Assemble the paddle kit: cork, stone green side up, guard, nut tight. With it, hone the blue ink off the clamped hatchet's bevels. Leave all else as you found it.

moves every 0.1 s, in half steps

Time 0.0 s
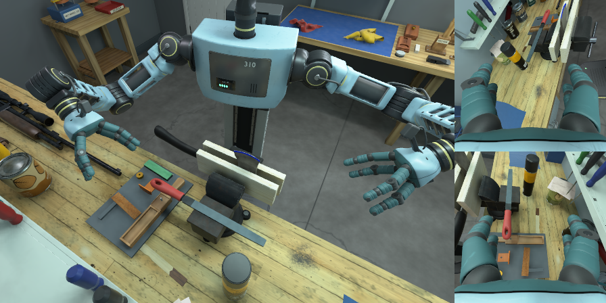C550 R429617343561559448447483417112t519434631i519566631m481566631r481434631e399637427 L573611321415552490514540591112t519566631i519434631m481434631r481566631e631617394

R499500502 L499498504
R499494502 L499494504
R499480502e501482498 L500482504e500480500
R499462504e500464500 L501464503e500462500
R500444504e501448498 L501444503e501446498
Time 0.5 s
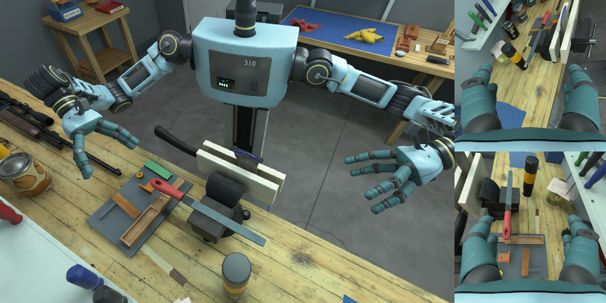C550 R429614343561559448447483417112t519434631i519566631m481566631r481434631e399635426 L573609321415552490514540591112t519566631i519434631m481434631r481566631e631615394

R500434504e498440495 L500432504e501434498
R501436503e500442496 L499436504e501438498
R499442502e499442497 L499440504e500440500
R499446502e500446500 L499446502e500444500
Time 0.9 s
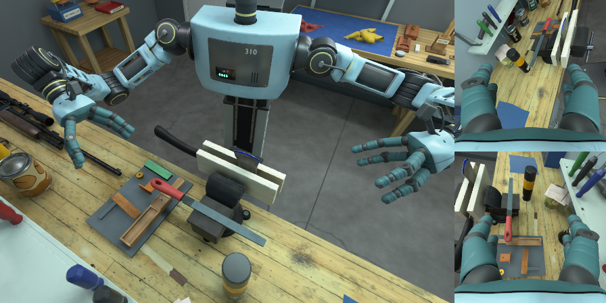C550 R429604343561559448447483417112t519434631i519566631m481566631r481434631e399625426 L572598321415552490514540591112t519566631i519434631m481434631r481566631e631604394

R499448502e500448500 L499448502e500446500
R499458504e503454503 L500458504e499454502
R499474504e503468503 L500472504
hold
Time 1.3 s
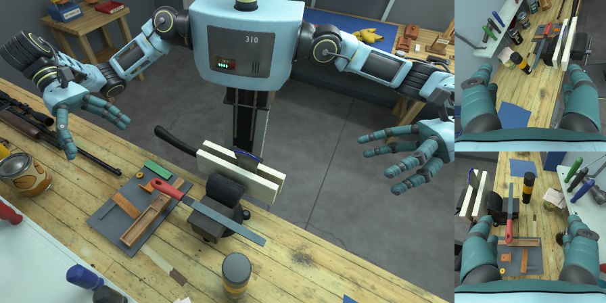C550 R429597343561559448447483417112t519434631i519566631m481566631r481434631e399617427 L573591321415552490514540591112t519566631i519434631m481434631r481566631e631597394

hold
hold
hold
L499498502498500499500
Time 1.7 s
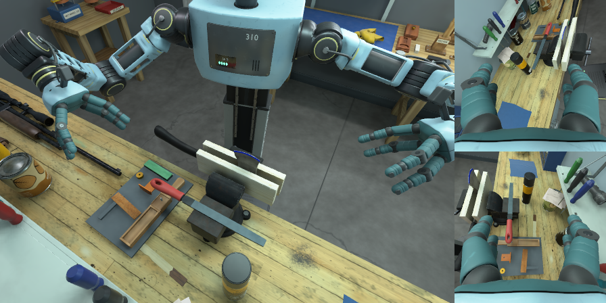C550 R429597343561559448447483417112t519434631i519566631m481566631r481434631e399617427 L573591321415552490514540591112t519566631i519434631m481434631r481566631e631596394

L497502497496500500500
L492506488492498499500e496506494
R501498503 L488510476486496499500e493508486
L480514464480496496500e490512483
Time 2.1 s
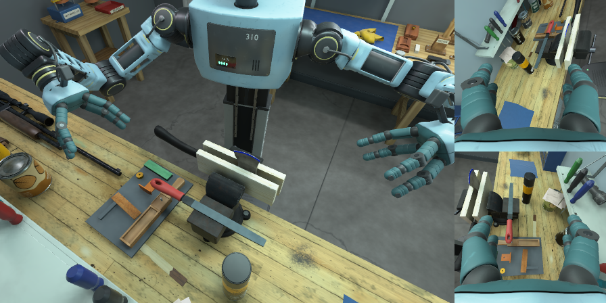C550 R429596343561559448447483417112t519434631i519566631m481566631r481434631e399617427 L572592319416552487513543589112t519566631i519434631m481434631r481566631e630597393

L474516453473496493500e486516477
R499498502 L464516445466496493500
L455516435459496490500
L443512428451498487500e474514462
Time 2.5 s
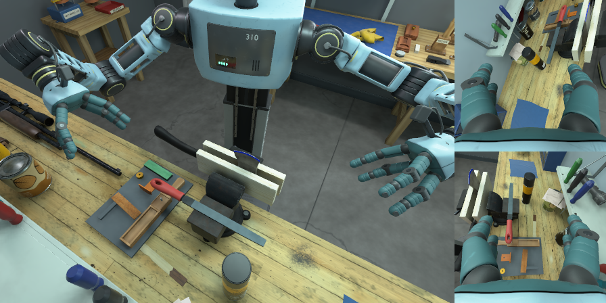C550 R429596343561559448447483417112t519434631i519566631m481566631r481434631e399617427 L567595309418552477514557581112t519566631i519434631m481434631r481566631e628600389

L431504420442500483500e469510453
L417494417434504478500e463506446
L401478415424508474500e457500440
L384462419416510468500e453486434
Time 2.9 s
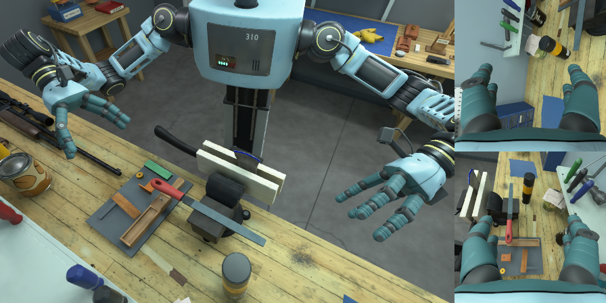C550 R429596343561560448447483417112t519434631i519566631m481566631r481434631e399616427 L554595295423550460523579556112t519566631i519434631m481434631r481566631e622601380

L369442424403514463500e448472430
L359424422387512455500e442466429
L367416412371506450500e440466435
L386420409362498451500e439476443
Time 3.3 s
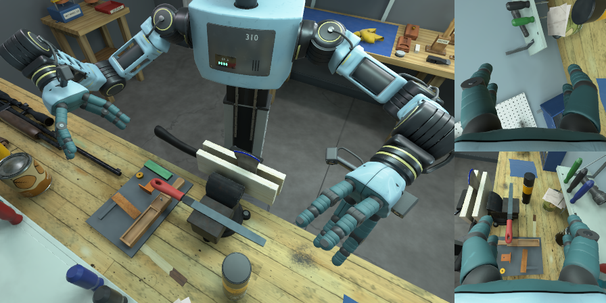C550 R429596343561559448447483417112t519434631i519566631m481566631r481434631e399616427 L532585280431538438547588502112t519566631i519434631m481434631r481566631e613596369

L404430423359498450500e446490457
L421448451352504439500e458500470
L441468485340512414500
L463474517323512393500
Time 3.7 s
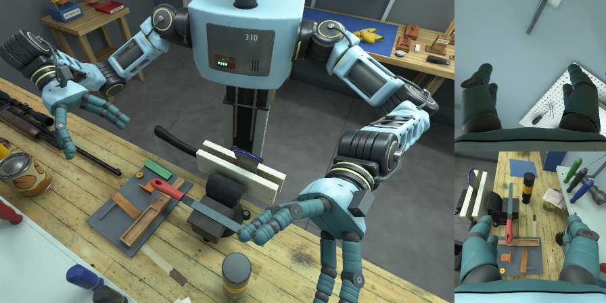C550 R428596343561559448447483417112t519434631i519566631m481566631r481434631e399616427 L518574268436501423570541442112t519566631i519434631m481434631r481566631e606594363

L478454543308510382500
L482420566298508387500
L480402582297510395500
L479418589303512400500e481500488
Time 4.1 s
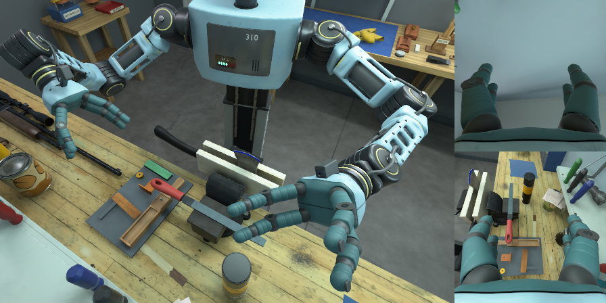C550 R429596343561559448447483417112t519434631i519566631m481566631r481434631e399616427 L514562277421470446556428459112t519566631i519434631m481434631r481566631e606596364

L484456582316512400500e476496484
L495504565331512400500e476494484
L511544543348512400500e477496487
L529574520367514401500e478490485
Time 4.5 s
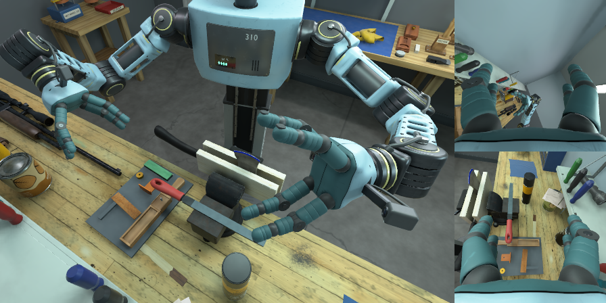C550 R428596343561559448447483417112t519434631i519566631m481566631r481434631e399616427 L512559289403485479504412547112t519566631i519434631m481434631r481566631e603595362

L548590500386514403500e479494487
L564594487406516406500e479490487
L575592480425514412500e481492488
L580584478442514419500e481490488
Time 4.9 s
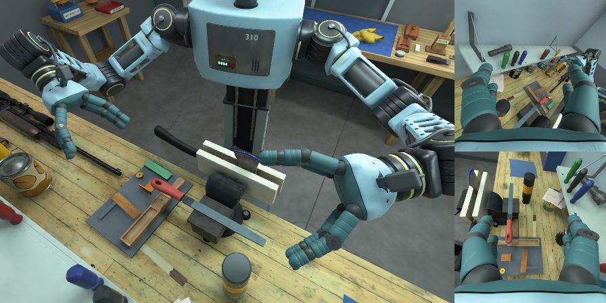C550 R429596343561559448447483417112t519434631i519566631m481566631r481434631e399616427 L521575288405528484474461588112t519566631i519434631m481434631r481566631e601594360

L582576479457512429500e485492490
L580564483469512438500e488492493
L572550488478510448500e490492494
L559536493484508459500e488492491
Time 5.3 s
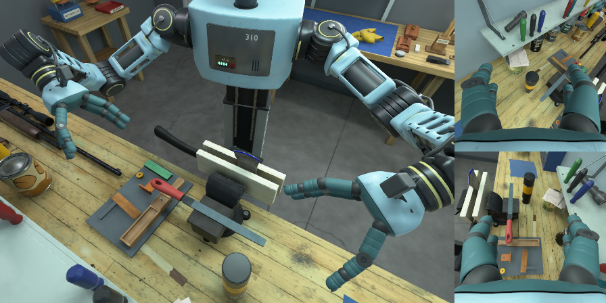C550 R429596343561559448447483417112t519434631i519566631m481566631r481434631e399617427 L534588285420557481472492596112t519566631i519434631m481434631r481566631e599593359

L543526496490506470500e490494494
L526516500497504481500e491496496
hold
L506500502
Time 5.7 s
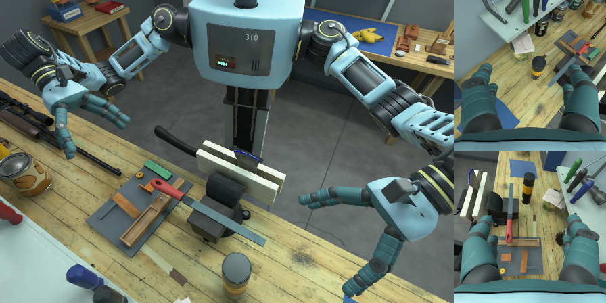C550 R429596343561559448447483417112t519434631i519566631m481566631r481434631e399616427 L540592284428567481474500597112t519566631i519434631m481434631r481566631e598593359

hold
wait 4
L500498504
L500498506
hold
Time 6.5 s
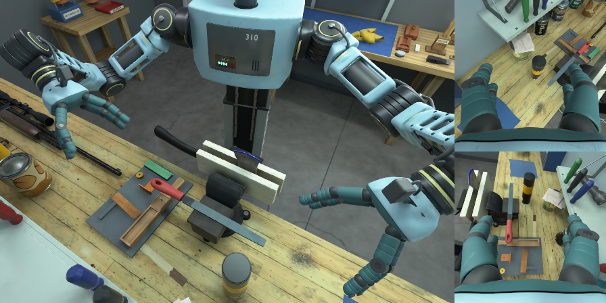C550 R429596343561559448447483417112t519434631i519566631m481566631r481434631e399616427 L540591284428567481474499597112t519566631i519434631m481434631r481566631e598592358

hold
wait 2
R503502503504502501500
R510506502512510503500
R519512501522520504500
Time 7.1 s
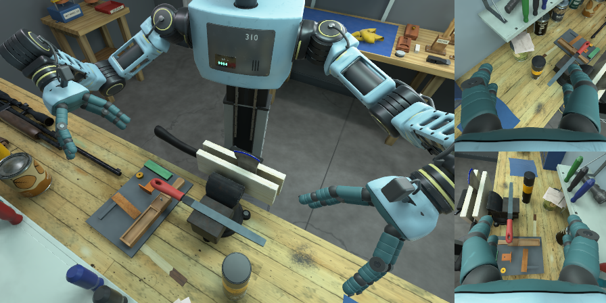C550 R429597343560561448446484418112t519434631i519566631m481566631r481434631e399616427 L540591284428567481474499597112t519566631i519434631m481434631r481566631e598593359

R528520500533532509500
R533528503540546512500
R533532504544562513500e489466485
R529536507543576515500e484456487
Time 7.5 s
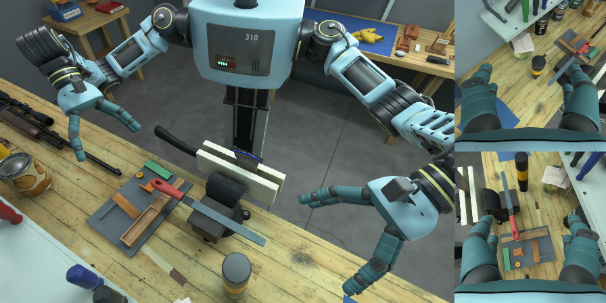C550 R434601343544575451428497431112t519434631i519566631m481566631r481434631e398612425 L540591284428567481474499597112t519566631i519434631m481434631r481566631e598593359

R524536510537588515500e484452487
R516536515526596515500e485454490
R508532518513600512500e485456494
R501526520501600509500e487458495
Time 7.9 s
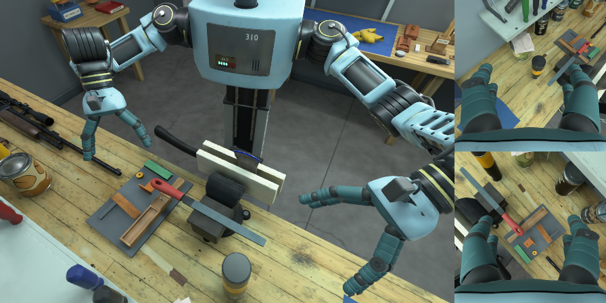C550 R436608344510586451403498476112t519434631i519566631m481566631r481434631e395605423 L540591284428567481474499597112t519566631i519434631m481434631r481566631e598593359

R496520520490594504500e488462497
R494516519482582501500e493466497
R494512519481568499500e491472501
R493508517482554497500e493476501
